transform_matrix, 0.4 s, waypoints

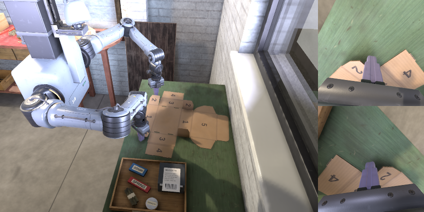R 393 -41 29, 0 2 -100, -76 65 1, 0. L 425 352 31, -1 -3 -100, 86 51 -2, 0. Base. Camera 586 -842 1000, -9 74 -67, 99 11 0
right matrix: -0.646 -0.764 -0.003 0.393 -0.764 0.646 0.018 -0.041 -0.012 0.014 -1.000 0.029; gripper: 0.000
left matrix: -0.512 0.859 -0.009 0.425 0.859 0.511 -0.027 0.352 -0.019 -0.021 -1.000 0.031; gripper: 0.000
base: 0.000 0.000 0.000

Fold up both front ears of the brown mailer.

right matrix: -0.643 -0.766 0.020 0.400 -0.749 0.634 0.193 0.023 -0.161 0.109 -0.981 0.067
left matrix: -0.507 0.862 -0.022 0.421 0.848 0.493 -0.196 0.289 -0.158 -0.118 -0.980 0.068
